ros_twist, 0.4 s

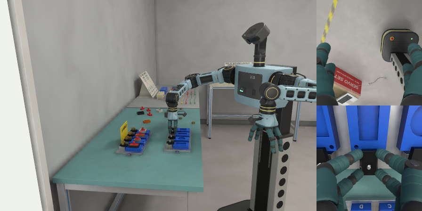R 489 -261 53, 1 1 -100, 49 87 2, 18, tips 18 -17 130, 19 17 130, -19 17 130, -19 -17 130. L 373 399 199, 0 0 -100, 0 -100 0, 112, tips 19 66 131, 19 -66 131, -19 -66 131, -19 66 131. Base. Camera 1130 1126 621, -35 -90 -25, -93 37 -3

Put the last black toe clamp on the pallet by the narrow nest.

right_twist: {linear: {x: -0.001, y: -0.002, z: -0.001}, angular: {x: 0.00, y: 0.00, z: 0.00}}
right_gripper: {position: 0.004}
right_thumb: {thumb_x: 0.001, thumb_y: -0.028, thumb_z: 0.013}
right_index: {index_x: 0.000, index_y: 0.046, index_z: 0.026}
right_middle: {middle_x: 0.000, middle_y: 0.047, middle_z: 0.027}
right_ring: {ring_x: 0.000, ring_y: -0.046, ring_z: 0.026}
left_twist: {linear: {x: 0.000, y: 0.000, z: 0.000}, angular: {x: 0.00, y: 0.00, z: 0.00}}
left_gripper: {position: 0.112}
left_thumb: {thumb_x: 0.000, thumb_y: 0.000, thumb_z: 0.000}
left_index: {index_x: 0.000, index_y: 0.000, index_z: 0.000}
left_middle: {middle_x: 0.000, middle_y: 0.000, middle_z: 0.000}
left_ring: {ring_x: 0.000, ring_y: 0.000, ring_z: 0.000}
cmd_vel: {linear: {x: 0.000, y: 0.000}, angular: {z: 0.000}}
